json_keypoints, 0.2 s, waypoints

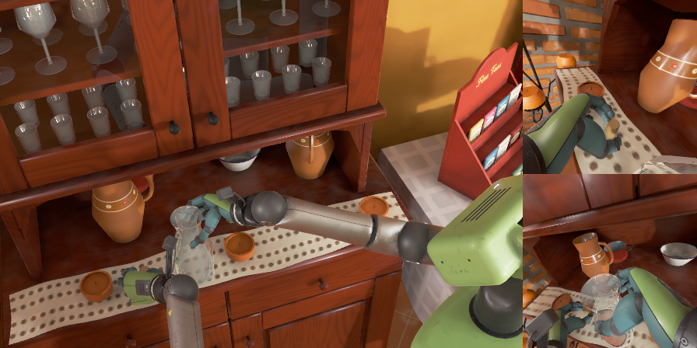R 703 134 156, 26 71 -65, 94 -34 0, 71, tips 15 4 125, 21 90 125, 4 90 125, -12 91 122, -27 92 108. L 754 245 31, 59 -41 -70, -57 -82 0, 39, tips 15 -20 124, 24 -74 125, 6 -74 125, -10 -40 66, -21 -39 60. Camera -146 556 1249, 57 -42 -71, -62 -78 -4
{"right": {"points": [672.2, 48.7, 234.6, 660.5, 149.7, 156.4, 745.6, 118.7, 156.1], "thumb": [14.7, 4.0, 124.5], "index": [21.0, 89.8, 125.3], "middle": [4.0, 89.5, 125.3], "ring": [-12.4, 90.5, 121.7], "little": [-27.3, 92.0, 108.2]}, "left": {"points": [683.7, 294.1, 115.3, 737.3, 221.3, 31.1, 770.7, 269.7, 31.0], "thumb": [15.2, -19.9, 124.0], "index": [23.8, -73.9, 125.1], "middle": [6.1, -73.6, 125.4], "ring": [-10.1, -40.1, 66.1], "little": [-21.4, -39.2, 60.0]}}

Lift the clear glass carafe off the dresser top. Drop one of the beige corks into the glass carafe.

{"right": {"points": [672.0, 48.5, 234.3, 666.5, 147.4, 156.3, 739.5, 121.0, 156.2], "thumb": [14.7, 12.0, 124.5], "index": [21.0, 80.8, 125.3], "middle": [4.0, 81.5, 125.3], "ring": [-12.4, 82.5, 121.7], "little": [-27.3, 82.0, 109.2]}, "left": {"points": [683.5, 294.0, 115.2, 741.0, 226.5, 31.2, 767.2, 264.4, 31.3], "thumb": [15.2, -27.9, 124.0], "index": [23.8, -65.9, 125.1], "middle": [6.1, -64.6, 125.5], "ring": [-10.1, -40.2, 66.3], "little": [-21.1, -38.8, 59.8]}}
